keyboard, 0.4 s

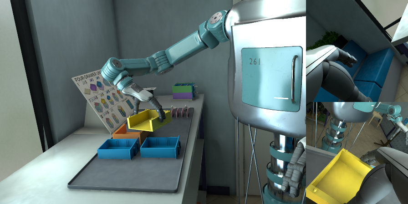R -42 273 906, 12 98 16, 80 0 -60, 96, tips 15 -16 121, 22 111 121, 5 111 124. L 266 302 430, -35 91 -23, 76 42 49, 96, tips 15 12 123, 21 -106 124, 4 -106 125. Base. Camera 1184, -2 23 97, 100 9 0

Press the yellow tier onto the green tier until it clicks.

R> thumb 0 -1 0 middle 0 -1 0 B -1 -2 -14.0
